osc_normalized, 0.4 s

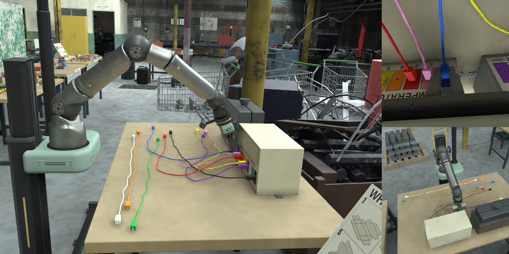R 721 -57 67, 39 0 -92, 0 100 0, 14. Base. Camera 408 -1395 533, 9 96 -27, 100 -9 3

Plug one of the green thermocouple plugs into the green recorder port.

[-0.002, 0.002, 0.006, 0.005, 0.005, 0.001, 0.48, 0.000, 0.000, 0.000]
